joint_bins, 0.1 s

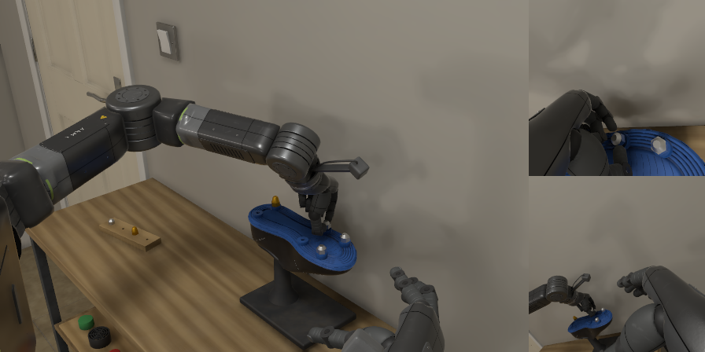R joints 38 38 -15 108 -76 53 -146, 463 -99 355, -21 95 -22, 93 27 25, 96, tips 15 -12 123, 21 106 124, 4 106 125, -13 107 122, -28 104 102. L joints 103 46 -102 91 61 -91 100, 564 320 205, 0 -1 -100, -59 -81 0, 11, tips 17 -29 106, 17 -65 108, 6 -44 73, -10 -40 62, -22 -40 57. Torso joints 301. Base. Camera 246 -622 785, 20 88 -43, 97 -24 -6

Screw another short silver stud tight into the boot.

128 128 128 128 128 128 128 255 128 128 128 128 128 128 128 128 128 128 128 128 128 128 128 126 124 130 122 131 120 140 29 128 128 128 128 128 128 128 128 128 128 128 128 129 128 129 128 128 128 128
